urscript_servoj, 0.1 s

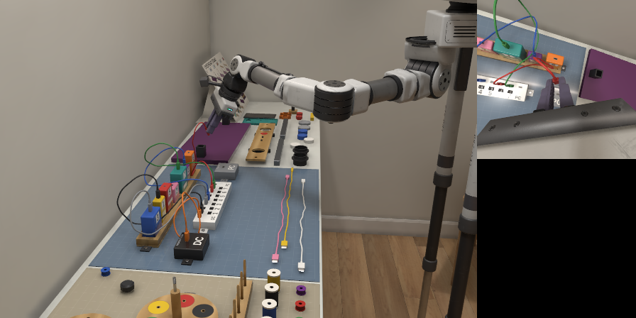R joints -48 87 84 99 -67 -74 -80, 870 -24 940, 50 -7 -86, 39 -88 29, 11. Torso joints 630. Base. Camera 552 1435 1381, 15 -93 -34, -99 -15 -2
servoj([-0.8465, 1.5230, 1.4741, 1.7353, -1.1728, -1.2900, -1.4015])
rq_move(229)
set_torso([0.630])
set_base([0.000, 0.000, 0.0000])

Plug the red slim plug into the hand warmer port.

servoj([-0.8044, 1.5503, 1.5316, 1.6771, -1.0680, -1.2023, -1.2523])
rq_move(254)
set_torso([0.633])
